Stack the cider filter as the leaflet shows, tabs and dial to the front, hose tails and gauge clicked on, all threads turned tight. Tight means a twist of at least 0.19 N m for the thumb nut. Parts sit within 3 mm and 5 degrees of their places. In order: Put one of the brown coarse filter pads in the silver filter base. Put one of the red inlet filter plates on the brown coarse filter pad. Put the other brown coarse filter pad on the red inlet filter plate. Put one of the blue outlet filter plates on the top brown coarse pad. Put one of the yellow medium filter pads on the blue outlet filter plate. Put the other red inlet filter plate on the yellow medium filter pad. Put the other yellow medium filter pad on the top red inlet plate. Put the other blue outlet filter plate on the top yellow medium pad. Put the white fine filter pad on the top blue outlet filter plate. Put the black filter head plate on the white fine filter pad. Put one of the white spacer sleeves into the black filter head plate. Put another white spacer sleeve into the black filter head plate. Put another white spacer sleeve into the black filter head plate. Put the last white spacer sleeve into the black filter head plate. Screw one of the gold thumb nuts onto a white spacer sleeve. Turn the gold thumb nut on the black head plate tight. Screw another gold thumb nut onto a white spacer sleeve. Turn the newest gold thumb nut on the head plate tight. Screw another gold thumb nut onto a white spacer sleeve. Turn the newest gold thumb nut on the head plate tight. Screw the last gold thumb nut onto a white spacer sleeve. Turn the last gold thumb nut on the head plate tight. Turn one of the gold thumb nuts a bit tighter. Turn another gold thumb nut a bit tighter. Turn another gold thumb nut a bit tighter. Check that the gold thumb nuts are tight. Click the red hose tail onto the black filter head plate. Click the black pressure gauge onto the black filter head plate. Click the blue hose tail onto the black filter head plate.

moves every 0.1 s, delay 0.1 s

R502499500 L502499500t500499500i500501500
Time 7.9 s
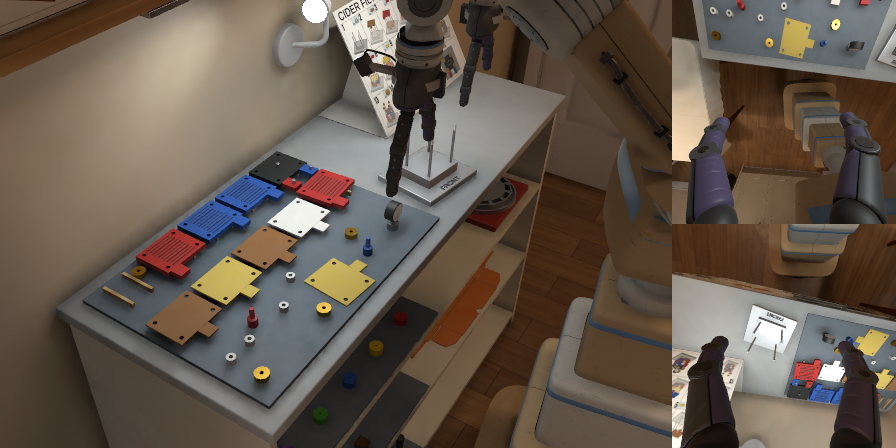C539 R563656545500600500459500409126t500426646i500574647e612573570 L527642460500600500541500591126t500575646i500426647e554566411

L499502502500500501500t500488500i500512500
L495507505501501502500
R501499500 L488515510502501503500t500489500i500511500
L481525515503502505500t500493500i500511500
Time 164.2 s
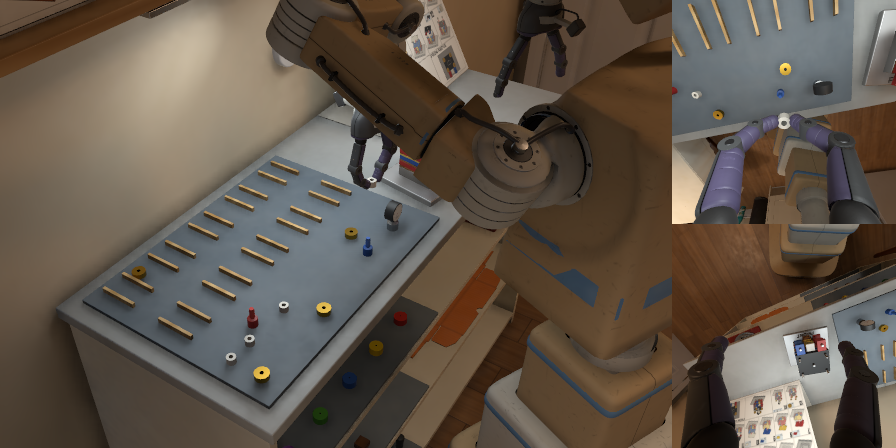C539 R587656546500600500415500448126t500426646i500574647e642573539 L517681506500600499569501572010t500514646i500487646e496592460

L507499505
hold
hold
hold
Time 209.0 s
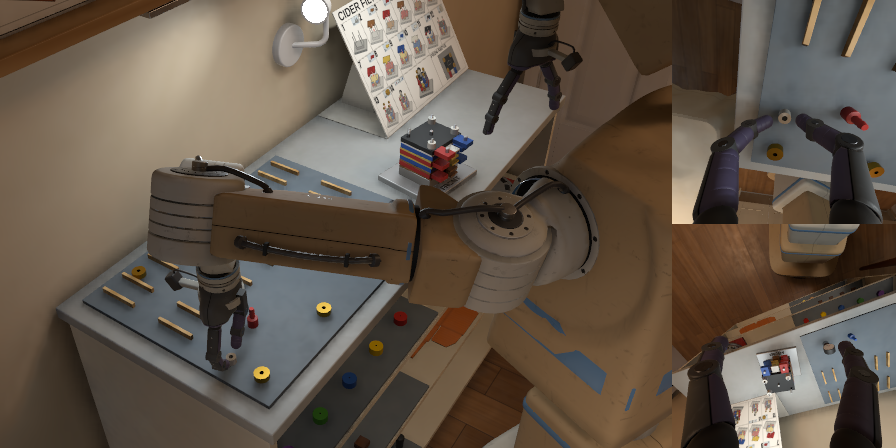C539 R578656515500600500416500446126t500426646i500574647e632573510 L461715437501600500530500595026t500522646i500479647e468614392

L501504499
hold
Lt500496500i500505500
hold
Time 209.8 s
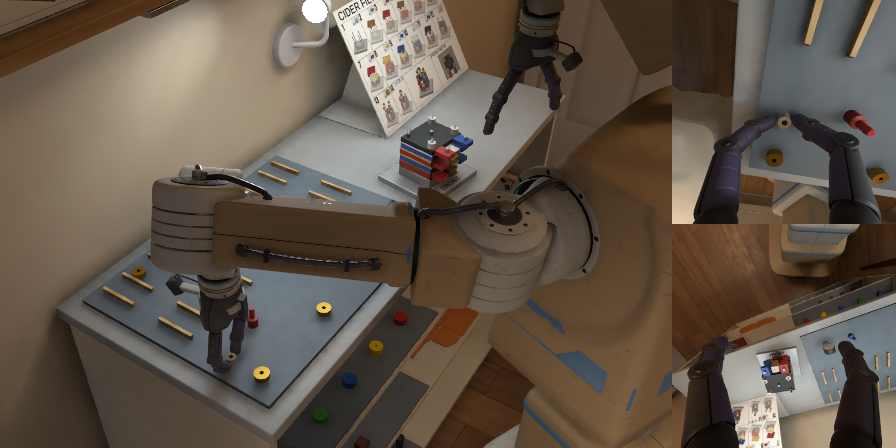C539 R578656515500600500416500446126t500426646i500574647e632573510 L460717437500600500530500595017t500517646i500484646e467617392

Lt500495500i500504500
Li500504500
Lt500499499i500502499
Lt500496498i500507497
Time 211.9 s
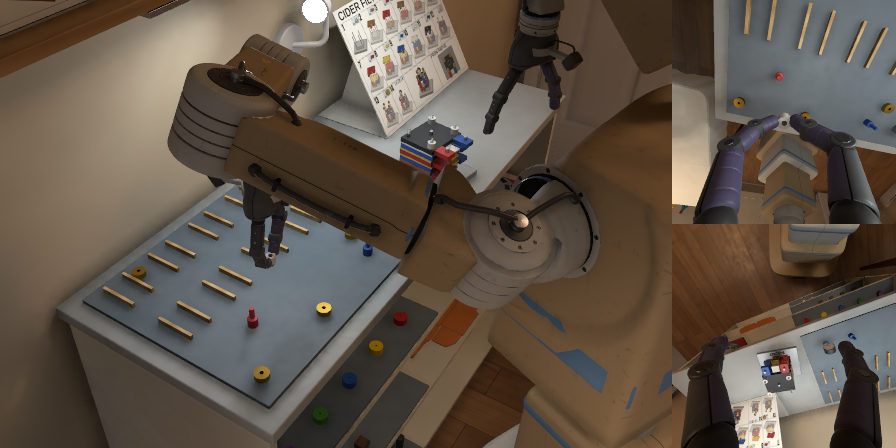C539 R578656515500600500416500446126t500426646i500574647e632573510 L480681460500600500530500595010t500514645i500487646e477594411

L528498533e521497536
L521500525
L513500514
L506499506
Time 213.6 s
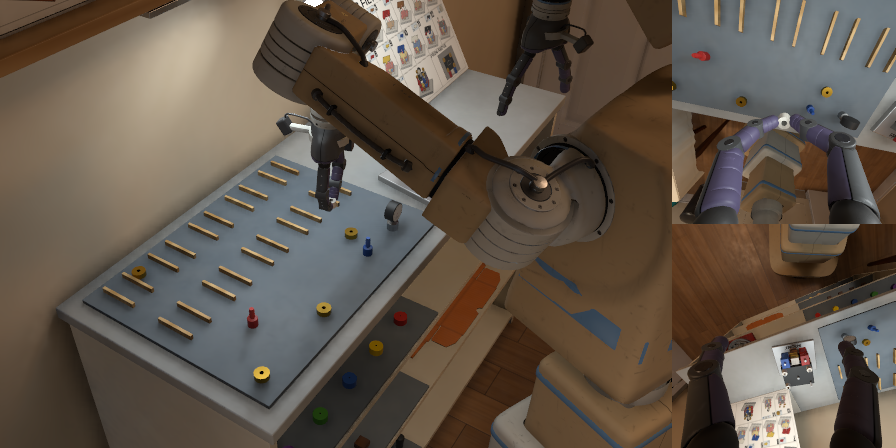C539 R587656533500600500416500446126t500426646i500574647e642573528 L500681492500600500530500595010t500514645i500487646e494593441

B533443500
B533441500
B534440500
B533441500
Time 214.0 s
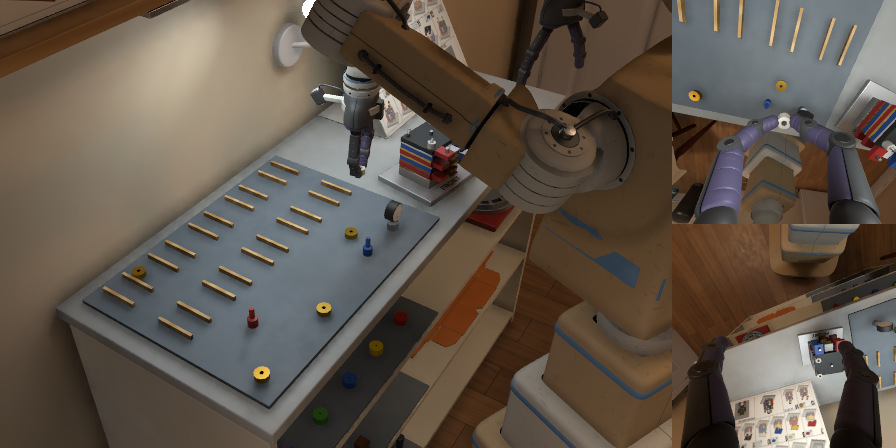C539 R600656558500600500416500446126t500426646i500574647e655573553 L513681517500600500530500595010t500514645i500487646e507593465

B532442500
B530447500
B528451500
B524457500
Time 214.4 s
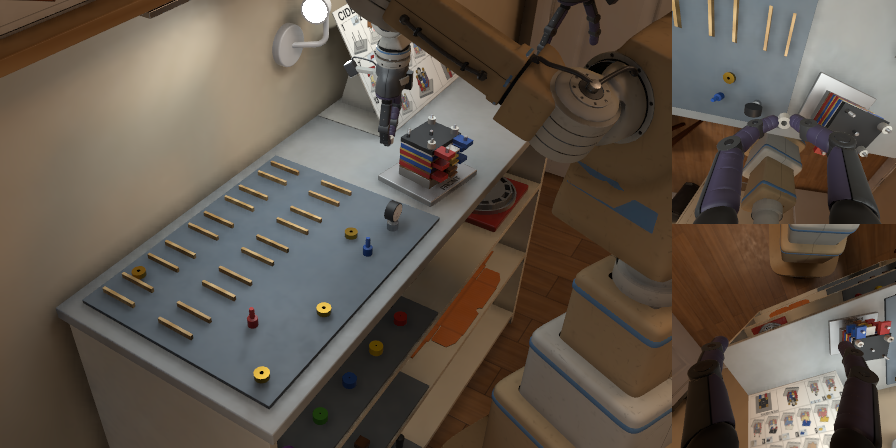C539 R615656586500600500416500446126t500426646i500574647e671573583 L528681545500600500530500595010t500514645i500487646e523593495

B521462500
B517470500
B512479500
B507488500
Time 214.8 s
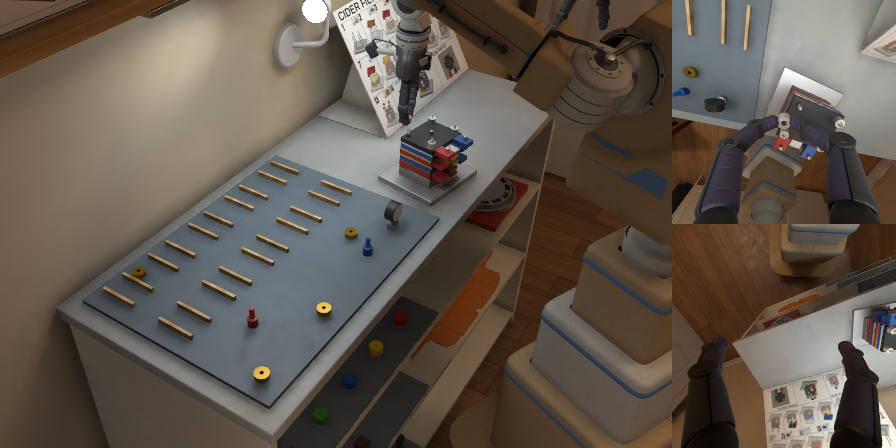C539 R623656600500600500416500446126t500426646i500574647e677573594 L535681559500600500530500595010t500514645i500487646e529593507

hold
L500499497
hold
hold
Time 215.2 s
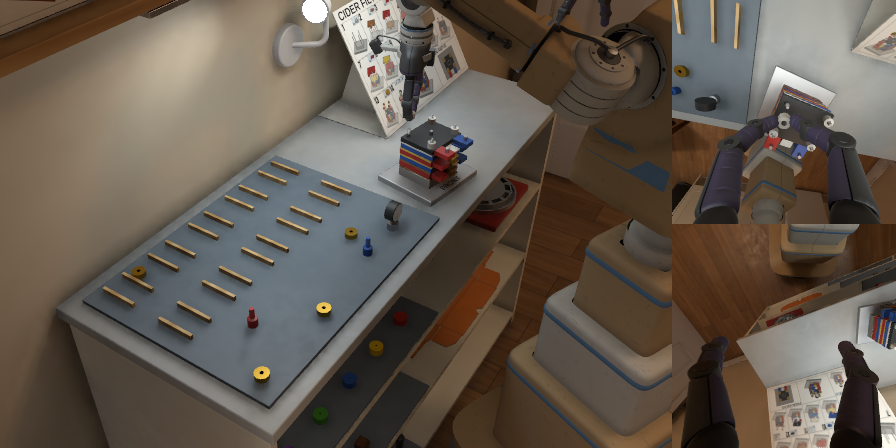C539 R624656602500600500416500446126t500426646i500574647e679573598 L537681561500600500530500595010t500514645i500487646e531593510

hold
hold
hold
L501502501
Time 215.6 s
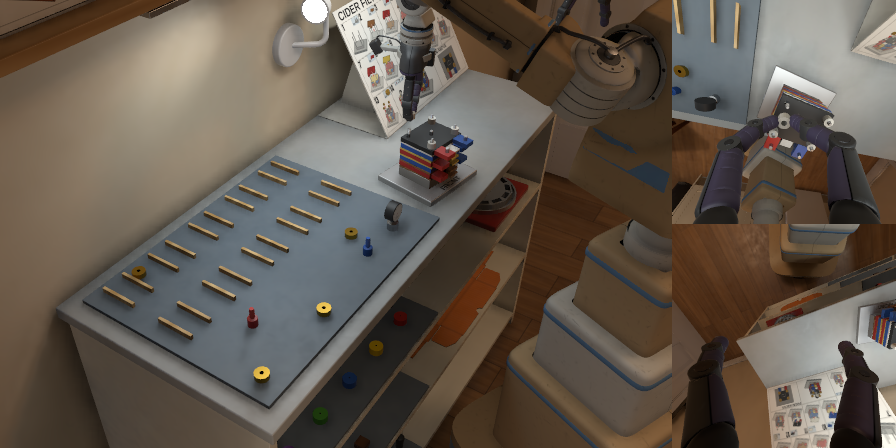C539 R624656603500600500416500446126t500426646i500574647e678573598 L537681562500600500530500595010t500514645i500487646e531593510

L500506503
L500509503
L501510502
L501509500
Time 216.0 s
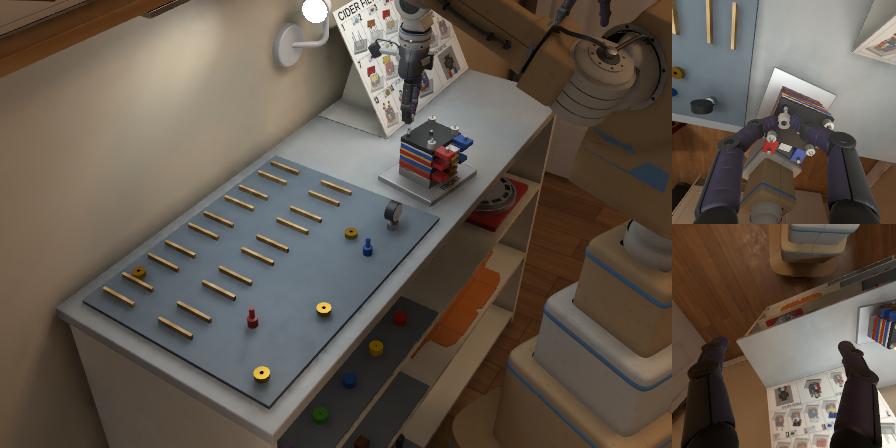C539 R624656603500600500416500446126t500426646i500574647e678573598 L536684563500600500530500595010t500514645i500487646e531595512

L501507499
L501503499
hold
hold
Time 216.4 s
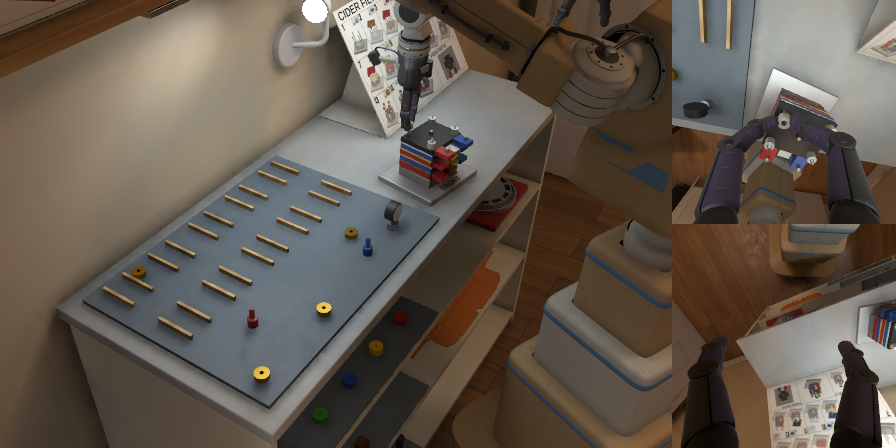C539 R624656603500600500416500446126t500426646i500574647e678573597 L536688563500600500530500595010t500514645i500487646e531597512

hold
L501499500
L501501500
L502503499
L502506499
L501508499
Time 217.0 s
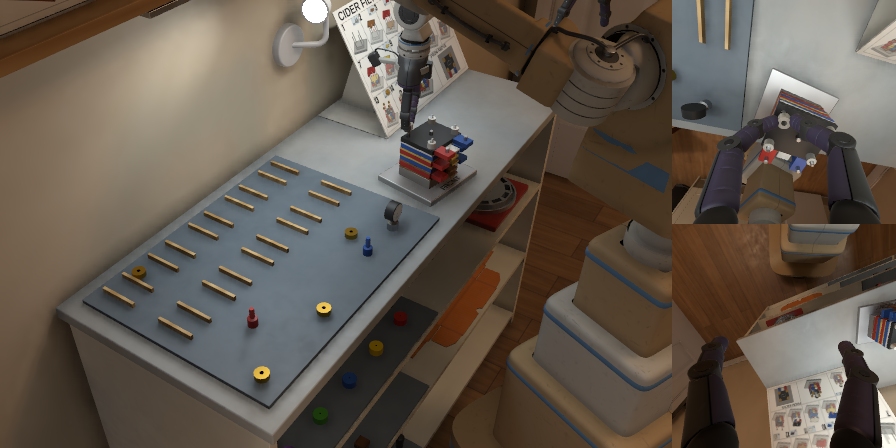C539 R624656603500600500416500446126t500426646i500574647e678573598 L536689563500600500530500595010t500514645i500487646e531597513

L501508499
L501507499t500496499i500506498
Lt500499499i500502499
Lt500501500i500499500
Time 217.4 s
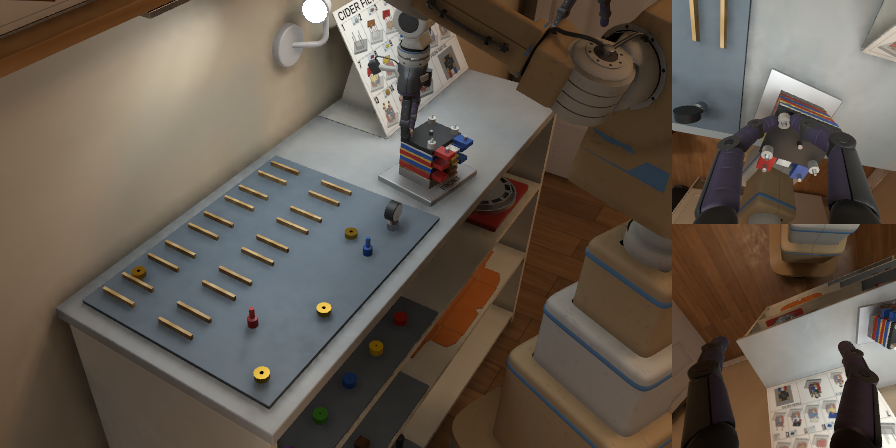C539 R624656603500600500416500446126t500426646i500574647e678573598 L536693563500600500530500595011t500514645i500487646e530600514

Lt500503500i500497500
Lt500505500i500495500
Lt500506500i500493500
L501499499t500507501i500493501
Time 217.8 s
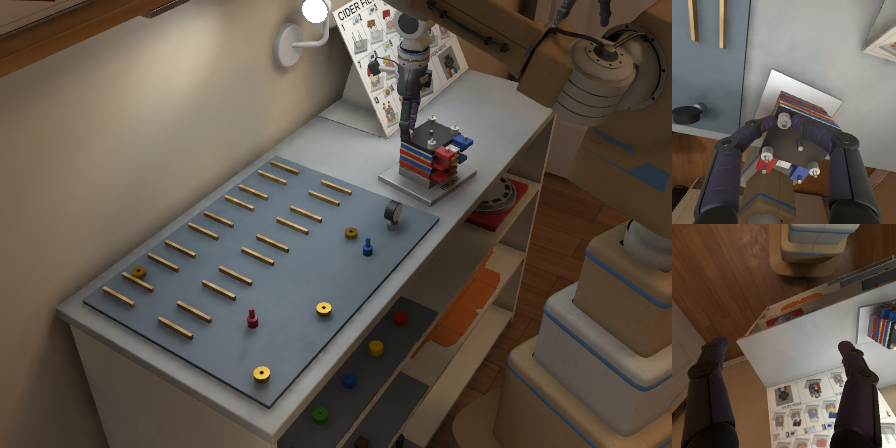C539 R624656603500600500416500446126t500426646i500574647e678573598 L536693563500600500530500595018t500518645i500483646e530600514

Li500497501
Lt500504501
Lt500504501
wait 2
L501491499t500502501
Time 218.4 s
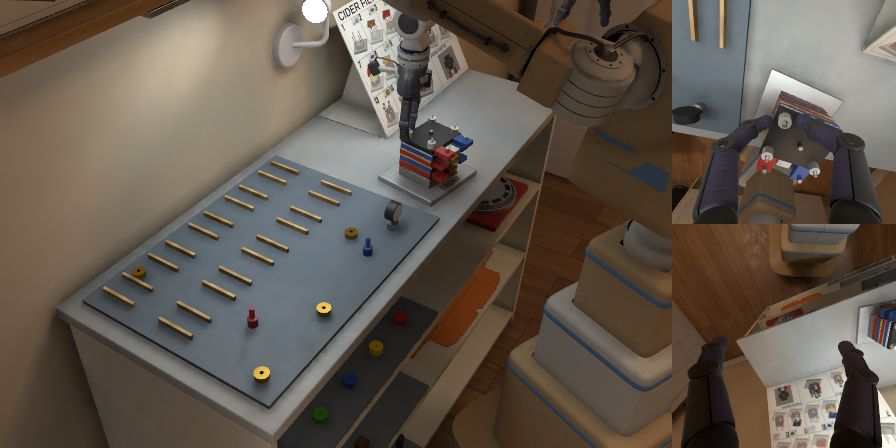C539 R624656603500600500416500446126t500426646i500574647e678573598 L536693563500600500530500595027t500523646i500479647e530600513

L501483498500498500500t500506501i500496500
L497479492500489500500t500503500
L491478484500478501500t500501500
L485486474499466500500t500498499
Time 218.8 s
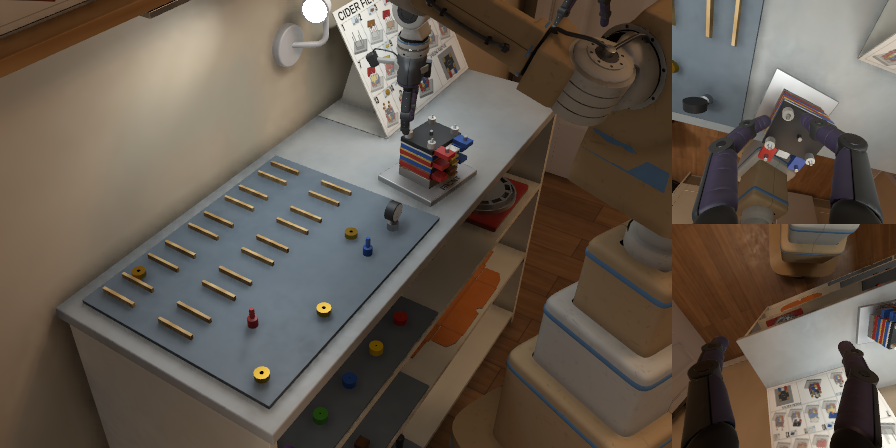C539 R624656603500600500416500446126t500426646i500574647e678573598 L535686561500600501519499598035t500528647i500476647e530597511

L480495467499456500500e484499472
L478503463500452500500e484501469
L478507461500451500500e483506466
L480510461500452500500e484512467
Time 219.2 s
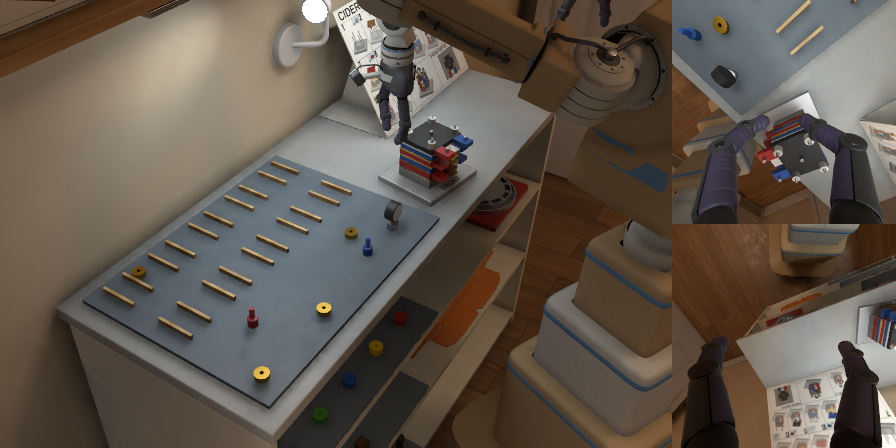C539 R624656603500600500416500446126t500426646i500574647e678573598 L526685547500600501455499589034t500526646i500475647e523596498

L481513462499453500500e487514470
L480516460499453500500
L478517457500453500500
L478517457500455500500
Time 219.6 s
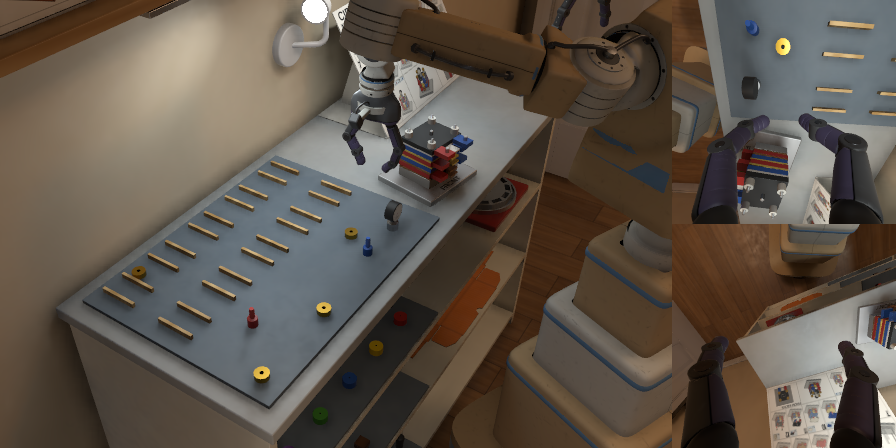C539 R624656603500600500416500446126t500426646i500574647e678573598 L517692530500600500407500537034t500525646i500475647e516602482

L480516459500458500500
L485512469500467500500
L491507480499479500500
L497502491499490500500
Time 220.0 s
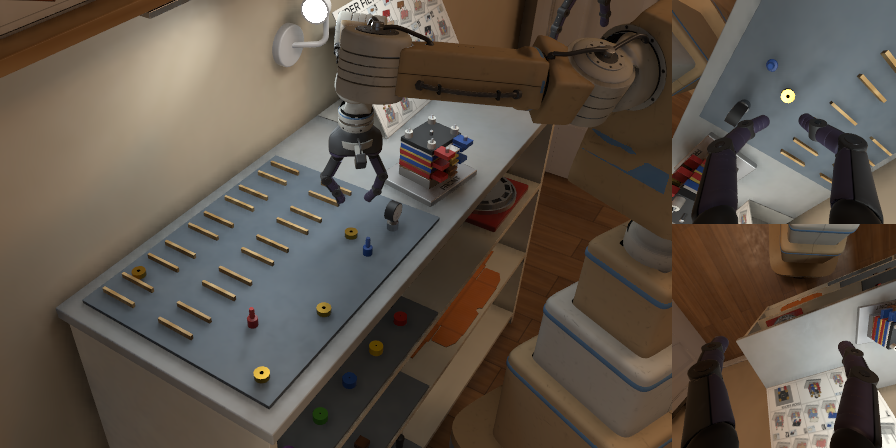C539 R624656602500600500416500446126t500426646i500574647e678573598 L508699514500600501401500483034t500525646i500475647e514609466

hold
hold
hold
hold
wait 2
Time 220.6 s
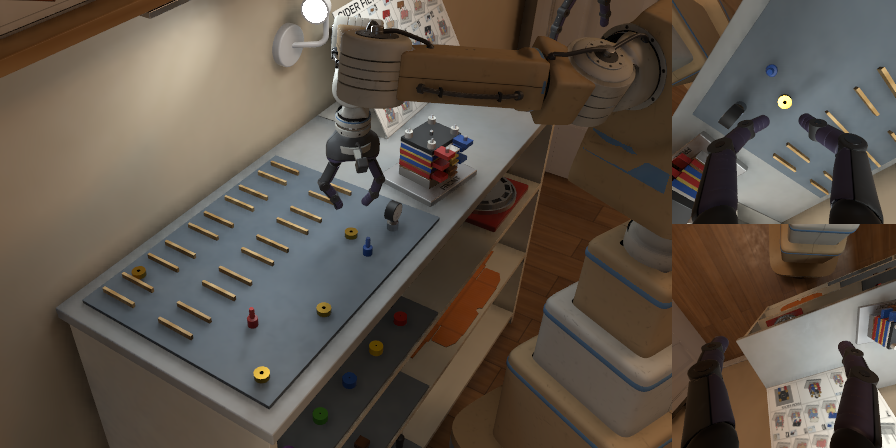C539 R624656603500600500416500446126t500426646i500574647e678573598 L508699513500600500402500478034t500525646i500475647e514610464

hold
L501503500
L501511500
L501522499
L501529499e499508510
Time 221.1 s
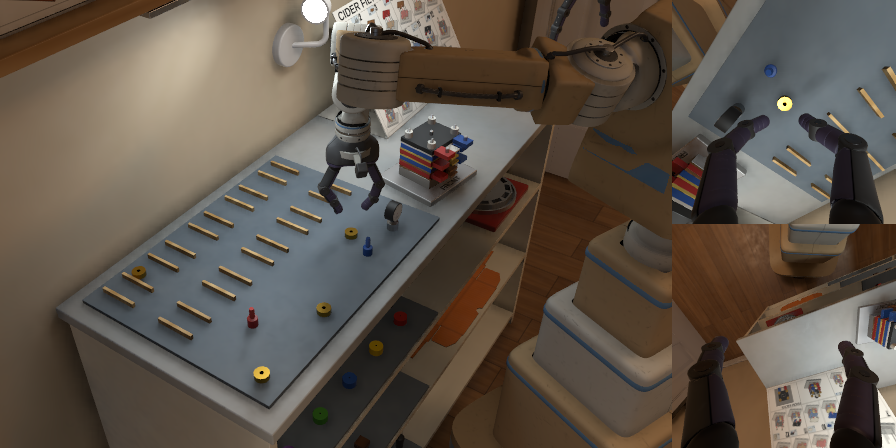C539 R624656603500600500416500446126t500426646i500574647e678573598 L508703513501600500402500478034t500525646i500475647e514611465

L500528500e498508509
L501523500501500501500e499513506
L502516499e498513503
L501508499e499508502
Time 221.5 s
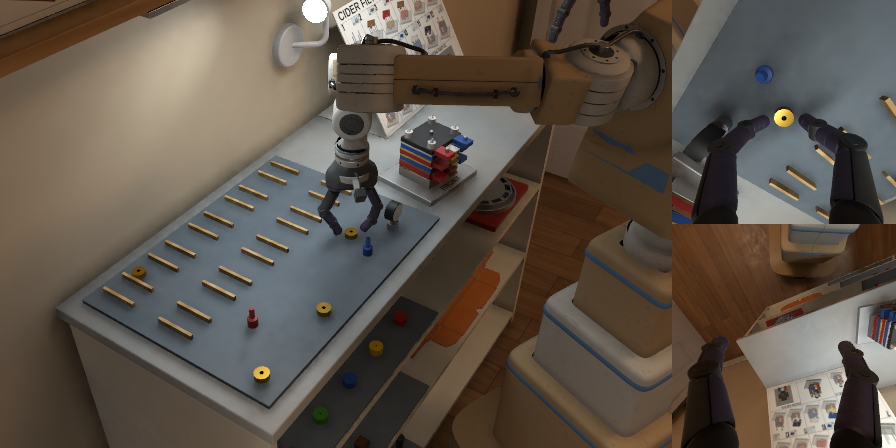C539 R624656603500600500416500446126t500426646i500574647e678573598 L508715513500600500402500478034t500525646i500475647e513616468

L501503500e500504502
hold
Li500499500
Lt500496500i500505500
L501499499
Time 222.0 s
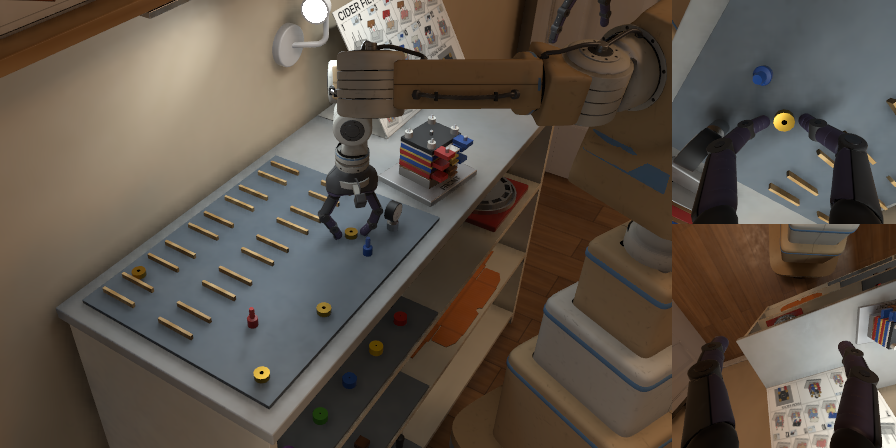C539 R624656603500600500416500446126t500426646i500574647e678573598 L508717513500600500402500478033t500525646i500476646e513618468

Lt500496500
Lt500496500i500505500
Lt500496500i500504500
Lt500496500i500504500
Lt500499500i500501500
Lt500496499i500506498
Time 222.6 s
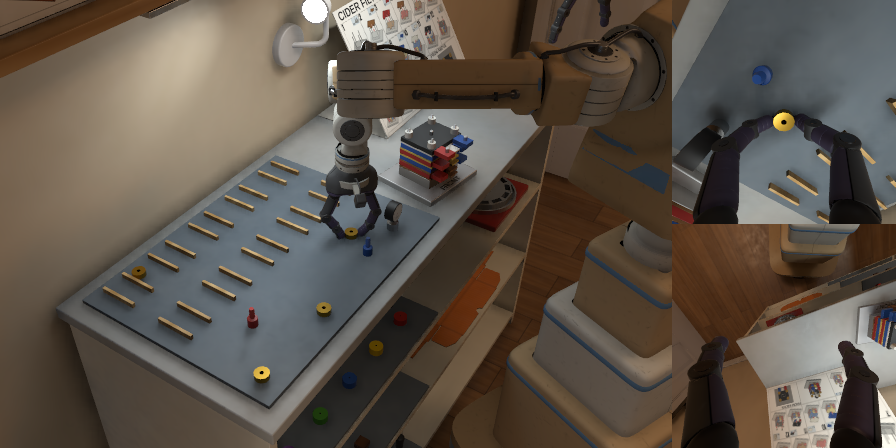C539 R624656603500600500416500446126t500426646i500574647e678573598 L507717513500600500402500478022t500520646i500480647e513618468

Lt500493497i500512496
Lt500491496i500515494
Li500514495
Lt500492497i500512496
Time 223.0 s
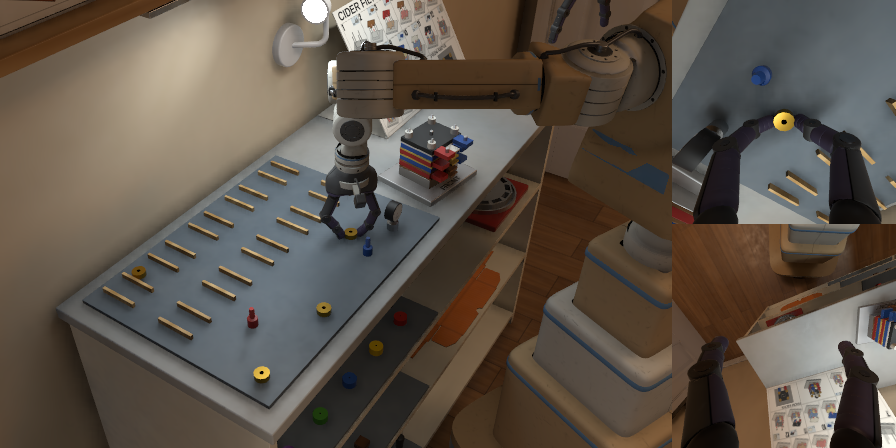C539 R624656603500600500416500446126t500426646i500574647e678573598 L507717513500600500402500478019t500518645i500482646e513618468

Lt500495499i500507498
Lt500496499i500505499
hold
L501495499
L501489500
L501478500t500496499
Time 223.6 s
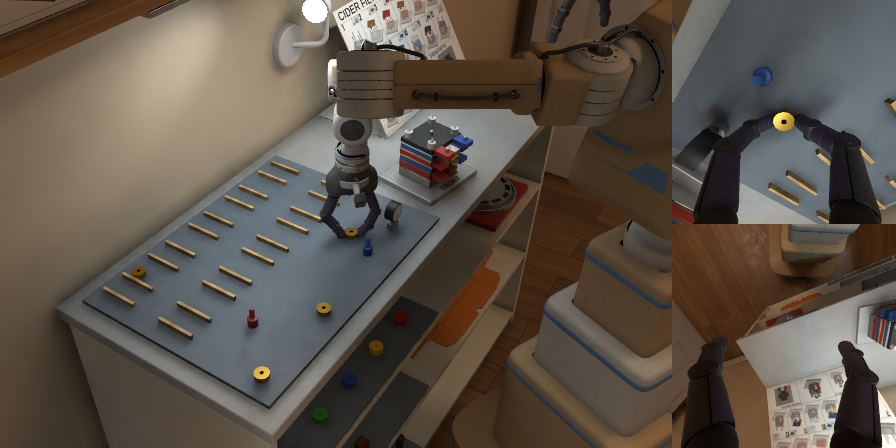C539 R624656603500600500416500446126t500426646i500574647e678573598 L507715513500600500402500478021t500519646i500482646e513617467

L502464500
L505455505500499500500i500507498
L510452512499497500500t500494498i500509497e501477507
L515458520499487500500i500510497e503471521
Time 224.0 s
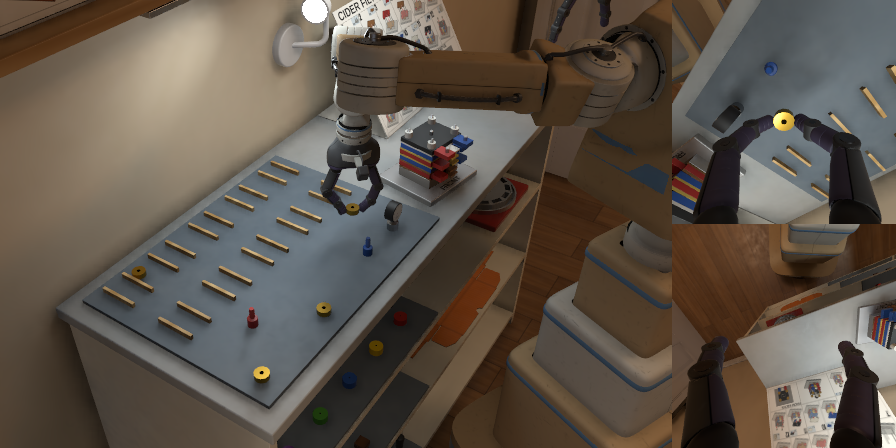C539 R624656602500600500416500446126t500426646i500574647e679573598 L509698515500600501403500476020t500519646i500482646e514610466

L519470528499469499500t500492497i500511496e504473530
L523478534500458499500t500491497i500512495e505481535
L526480539500456500500i500514495e508482541
L529481542500455500500t500491497e512481545
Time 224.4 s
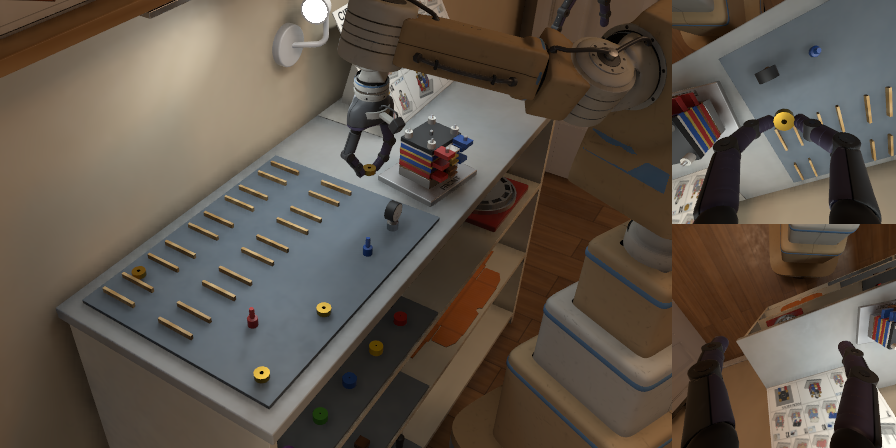C539 R624656603500600500416500446126t500426646i500574647e678573598 L517688527500600500424500435019t500518645i500483646e515602475

L531481544500452499500e516482547
L531484544500453499500e518488546
L530488544501458500500e521492545
L530493545501462500500e524495545
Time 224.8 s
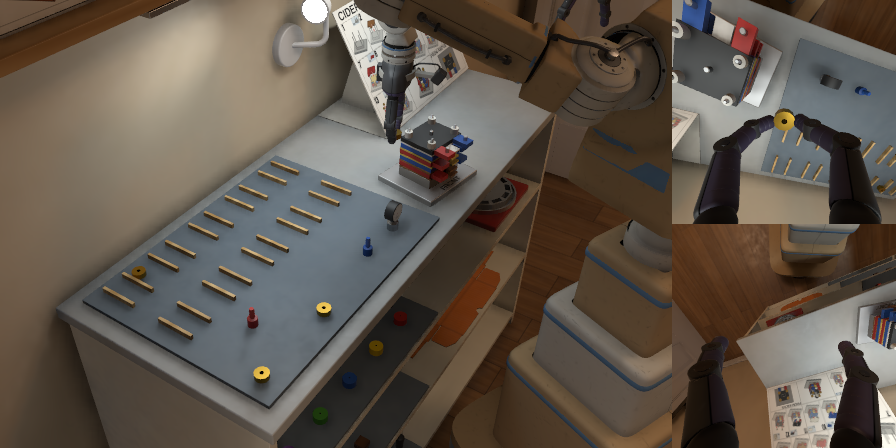C539 R624656603500600500416500446126t500426646i500574647e678573598 L529682547500600499482499402019t500518645i500483646e522595494

L530496545501465500500e526501545
L530498543501467500500e528505543
L529499540501468500500e529507539
L522499531501474500500e527504531
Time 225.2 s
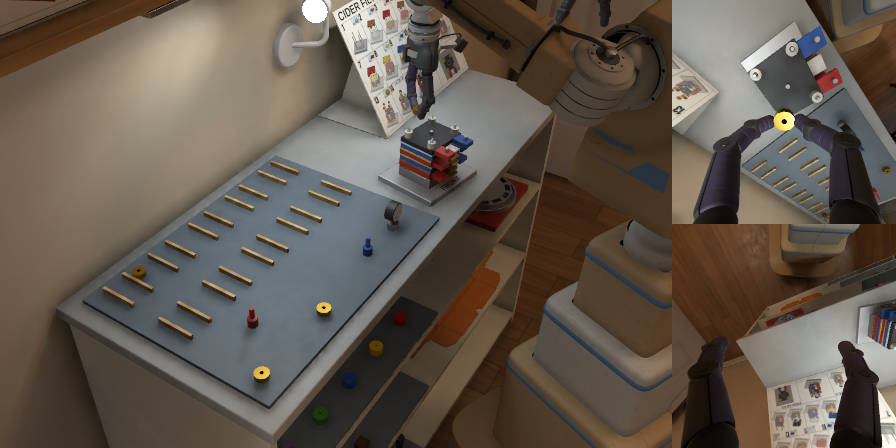C539 R624656603500600500416500446126t500426646i500574647e678573597 L542681567500600499534499406019t500518645i500483646e533594514

L515499521501482500500e521502521
L508499511501490500500
L503499503501496500500t500492497i500511496
Lt500495499i500506498
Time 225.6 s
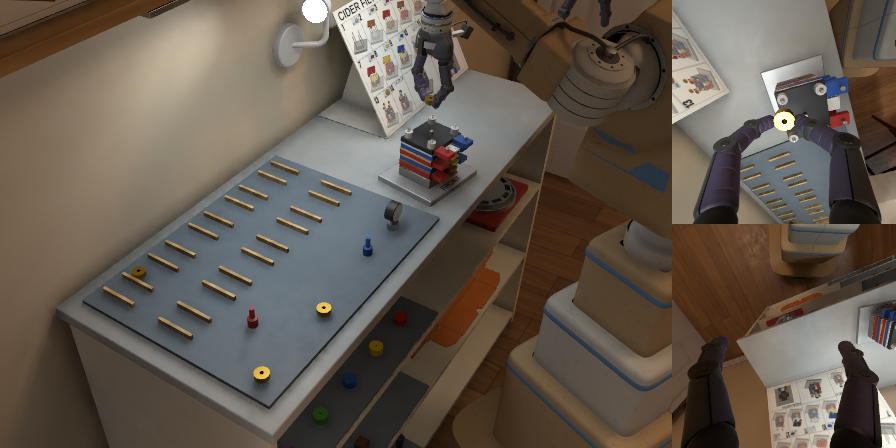C539 R624656603500600500416500446126t500426646i500574647e678573597 L547681575500600500555499417019t500518645i500483646e542595523

Lt500496499i500505499
hold
hold
Li500506498
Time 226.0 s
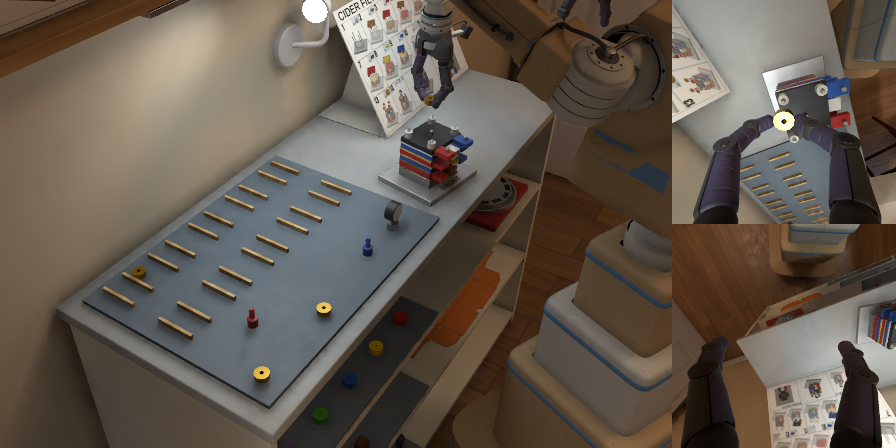C539 R624656603500600500416500446126t500426646i500574647e678573597 L547681575500600500556500417020t500519646i500482647e541595523

L500499497
hold
hold
hold
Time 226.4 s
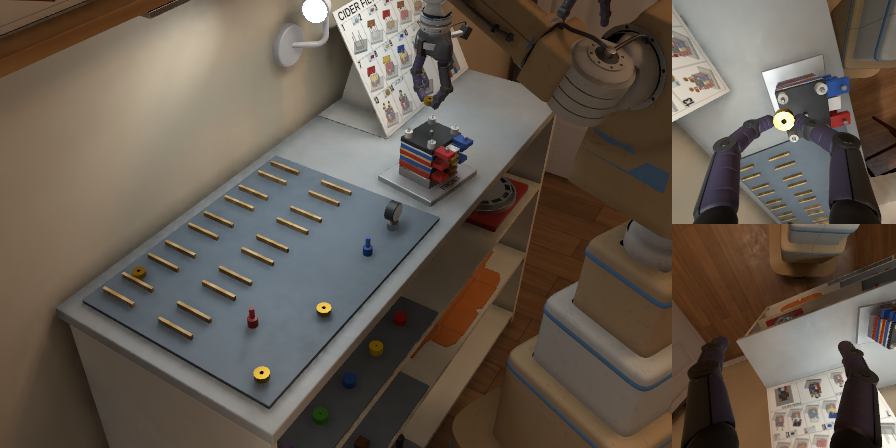C539 R624656603500600500416500446126t500426646i500574647e678573597 L547681575500600500556500417020t500519646i500482647e541595522

L504502501
L506505503
L506508503
L504510501
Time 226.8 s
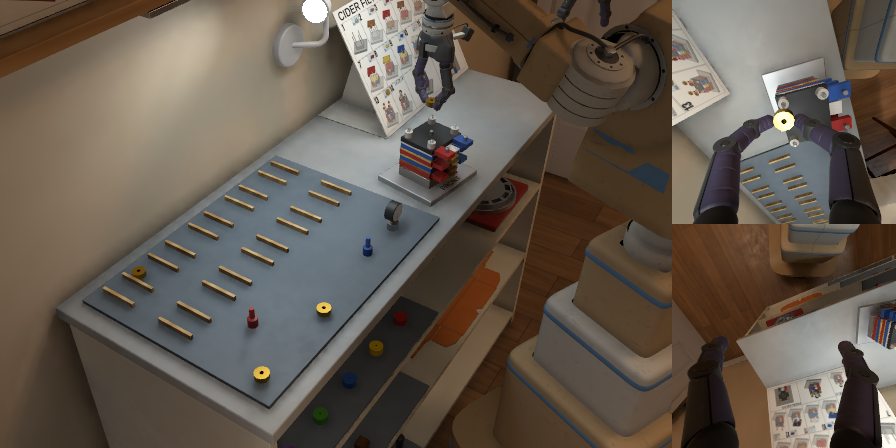C539 R624656603500600500416500446126t500426646i500574647e678573597 L548683576500600500556500417020t500519646i500482647e542596524

L503510500
L501508499
hold
hold
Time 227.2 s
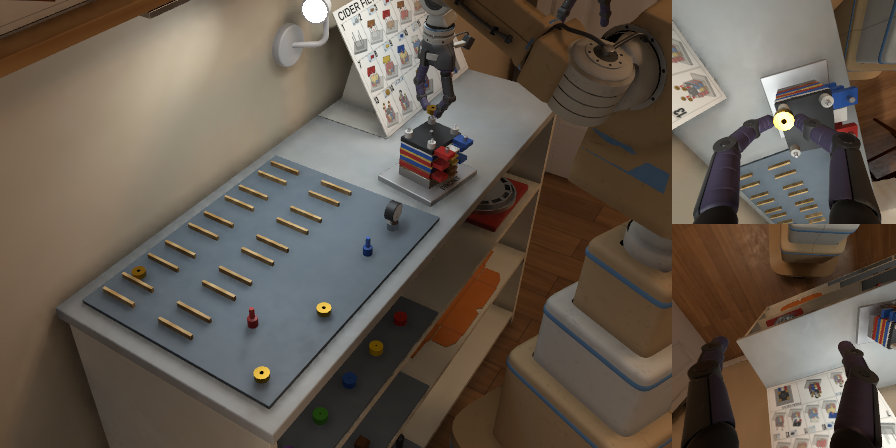C539 R624656603500600500416500446126t500426646i500574647e678573597 L549687576500600500556500417020t500519646i500482647e542599525

hold
L501499499
L501500499
L501501499
L501502499
